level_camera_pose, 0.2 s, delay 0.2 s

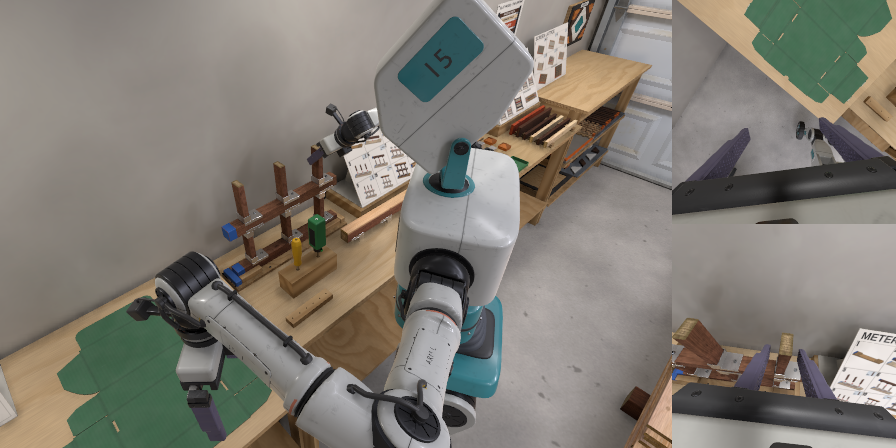R -63 699 1175, -49 70 52, 72 0 69, 50. L -184 637 339, 0 100 0, -2 0 100, 128. Base. Camera 1020, 0 64 77, 100 1 0
R484675544451570552572500569050 L454659335500600500498500600128 B500500500

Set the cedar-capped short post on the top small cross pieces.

R491665537452571552573500568050
